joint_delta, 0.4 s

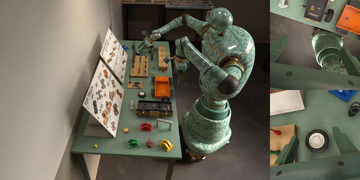R joints 96 74 -102 99 -139 40 38, 616 -443 53, 71 -1 -70, -1 -100 0, 71. L joints 138 60 -97 115 164 -131 105, 421 277 286, 0 0 -100, 0 -100 0, 110. Torso joints 232. Base. Camera 684 1204 1017, -1 -75 -66, -100 2 0

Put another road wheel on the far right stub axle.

R460484503478468466543504 B500500500
